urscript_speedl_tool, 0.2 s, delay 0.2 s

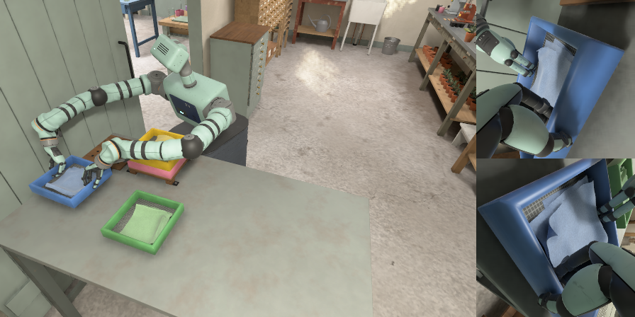R -731 809 856, -44 85 -30, 85 27 -45, 8, tips 13 29 104, 18 49 105, 4 50 105. L -545 809 789, -15 89 -43, 94 0 -33, 6, tips 12 -32 105, 17 -50 106, 3 -51 106. Base. Camera 858, 3 63 77, 100 -4 0

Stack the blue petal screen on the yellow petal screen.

speedl(in_tool([0.000, 0.000, 0.000, 0.00, 0.00, 0.00]), a=5) # right
rq_move(255) # right
set_thumb([0.000, 0.000, 0.000]) # right
set_index([0.000, 0.000, 0.000]) # right
set_middle([0.000, 0.000, 0.000]) # right
speedl(in_tool([0.000, 0.000, 0.000, 0.00, 0.00, 0.00]), a=5) # left
rq_move(255) # left
set_thumb([0.000, 0.000, 0.000]) # left
set_index([0.000, 0.000, 0.000]) # left
set_middle([0.000, 0.000, 0.000]) # left
set_base([0.000, 0.000, 0.00])
